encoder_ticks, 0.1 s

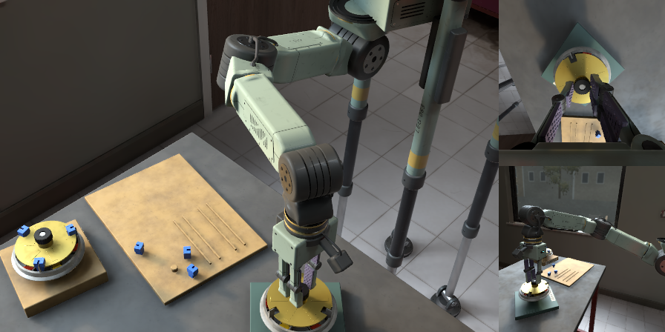R joints -19 110 -88 67 -72 99 -20, 583 494 935, 0 0 -100, 95 31 0, 28. Torso joints 574. Base. Camera 889 1048 1780, -27 -68 -68, -93 37 0
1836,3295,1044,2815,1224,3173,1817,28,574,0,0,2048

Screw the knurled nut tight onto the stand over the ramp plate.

1837,3311,1020,2814,1247,3158,2130,0,574,0,0,2048
